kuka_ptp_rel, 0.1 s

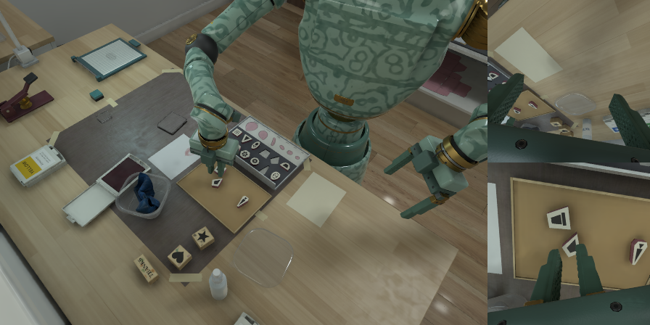R joints 61 34 -52 90 101 -126 80, 537 -223 61, 1 0 -100, -12 99 0, 18. L joints 81 61 -71 123 108 -85 24, 467 196 177, 21 -36 -91, 86 50 0, 100. Torso joints 271. Base. Camera 951 60 753, -54 -26 -80, -46 89 2

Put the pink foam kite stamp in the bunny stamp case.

R: PTP_REL {A1 -0.60, A2 -0.40, A3 0.14, A4 -0.91, A5 -1.38, A6 1.07, A7 -1.27}
L: PTP_REL {A1 -0.02, A2 -0.02, A3 0.00, A4 -0.07, A5 0.01, A6 0.01, A7 -0.06}
